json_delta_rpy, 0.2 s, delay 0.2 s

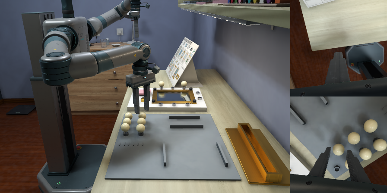R 479 -421 72, 0 0 -100, -72 -69 0, 44. L 402 339 302, 0 0 -100, 0 -100 0, 0. Base. Camera 557 -1406 512, -6 93 -36, 100 5 -3

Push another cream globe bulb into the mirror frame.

{"right": {"position": {"x": 0.3, "y": -0.2, "z": -2.0}}}
